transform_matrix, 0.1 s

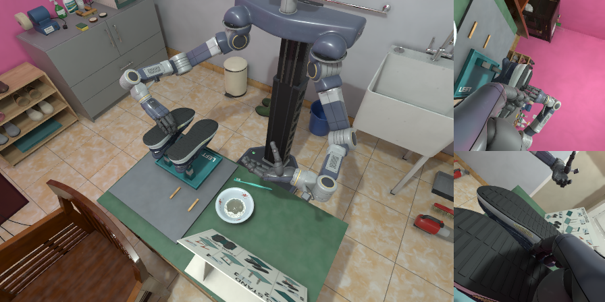R 563 -243 244, 9 15 -98, -7 99 15, 93, tips 15 -7 124, 21 102 125, 4 101 126, -13 101 122, -27 97 106. L 525 211 368, -16 -81 57, -54 55 63, 96, tips 15 11 123, 21 -105 124, 4 -106 125, -13 -106 122, -28 -103 103. Base. Camera 954 458 1039, -45 -40 -80, -62 78 -5
right matrix: -0.993 -0.074 0.092 0.563 -0.060 0.987 0.152 -0.243 -0.102 0.146 -0.984 0.244; gripper: 0.093; thumb: 0.015 -0.007 0.124; index: 0.021 0.102 0.125; middle: 0.004 0.101 0.126; ring: -0.013 0.101 0.122; little: -0.027 0.097 0.106
left matrix: 0.823 -0.544 -0.164 0.525 0.204 0.552 -0.808 0.211 0.530 0.632 0.566 0.368; gripper: 0.096; thumb: 0.015 0.011 0.123; index: 0.021 -0.105 0.124; middle: 0.004 -0.106 0.125; ring: -0.013 -0.106 0.122; little: -0.028 -0.103 0.103
base: 0.000 0.000 0.000

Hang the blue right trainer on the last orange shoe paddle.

right matrix: -0.993 -0.075 0.093 0.562 -0.060 0.987 0.152 -0.243 -0.103 0.146 -0.984 0.247; gripper: 0.096; thumb: 0.015 -0.012 0.123; index: 0.021 0.105 0.124; middle: 0.004 0.106 0.126; ring: -0.013 0.107 0.122; little: -0.028 0.105 0.102
left matrix: 0.823 -0.544 -0.164 0.524 0.204 0.552 -0.808 0.211 0.531 0.631 0.566 0.368; little: -0.028 -0.104 0.103
